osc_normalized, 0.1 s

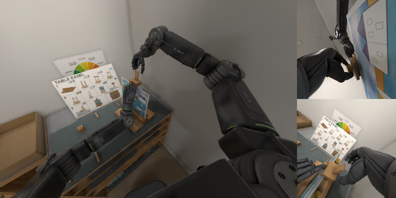R 628 -153 370, -9 18 -98, 91 42 -1, 51, tips 13 8 105, 17 71 105, 3 71 105, -10 71 102, -23 73 91. L 600 -96 299, 97 -17 18, 23 36 -91, 11, tips 13 -24 104, 12 -56 105, 6 -38 52, -9 -36 47, -18 -35 42. Base. Head -20 45. Camera 131 -30 648, 66 -25 -71, -35 -94 0

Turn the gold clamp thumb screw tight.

[0.004, -0.004, 0.035, 0.000, 0.000, 0.000, -0.26, 0.000, 0.000, 0.000, 0.000, 0.000, 0.000, 0.000, 0.000, 0.000, 0.000, 0.000, 0.000, 0.000, 0.000, 0.000, 0.000, 0.000, 0.000, 0.000, 0.000, 0.000, 1.00, -0.002, 0.033, 0.019, -0.006, -0.032, 0.018, 0.000, 0.000, 0.000, 0.000, 0.000, 0.000, 0.000, 0.000, 0.000, 0.000, 0.000, 0.000, 0.000, 0.000]
